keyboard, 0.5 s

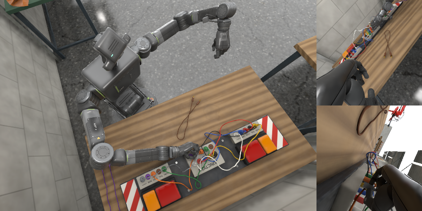R 198 886 -16, 79 31 -53, 55 3 84, 0, tips 18 40 105, 18 61 107, 6 45 63, -11 43 56, -22 42 51. L 311 740 566, 0 100 0, -7 0 100, 15, tips 17 -25 106, 17 -68 108, 6 -43 75, -10 -40 66, -21 -39 60. Base. Camera 1781, -3 95 31, 100 4 0

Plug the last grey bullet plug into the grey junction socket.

R> d1 f13 s1 i6 l2
